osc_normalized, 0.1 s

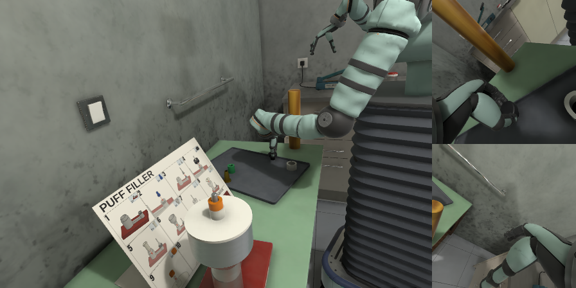R 377 -224 398, 0 0 -100, 100 0 0, 81, tips 13 -10 103, 18 89 104, 3 90 105. L 434 145 35, 0 0 -100, -30 95 0, 26, tips 15 -20 104, 14 -59 105, 2 -60 105. Base. Camera -59 957 489, 66 -65 -38, -73 -67 -13

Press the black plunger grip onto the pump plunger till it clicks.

[0.000, 0.000, 0.000, 0.000, 0.000, 0.000, -1.00, 0.000, 0.000, 0.000, 0.000, 0.000, 0.000, 0.000, 0.000, 0.000, 0.001, 0.001, 0.029, 0.000, 0.000, 0.000, 0.72, -0.003, 0.013, 0.010, 0.001, -0.009, 0.006, -0.001, -0.008, 0.003, 0.000, 0.000, 0.000]
